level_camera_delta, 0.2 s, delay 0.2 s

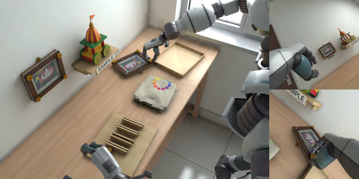R 93 1057 1345, 0 100 -1, -94 0 33, 14, tips 22 40 153, 34 77 154, 9 72 154. L -171 865 517, -56 64 53, 46 77 -44, 24, tips 21 -35 153, 30 -80 155, 6 -80 155. Base. Camera 1112, -1 71 71, 100 1 0

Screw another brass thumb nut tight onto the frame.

R499502500501568499486t502515496i499490497m500495498 L500500500500500500499t500500500m500500500 B500500500
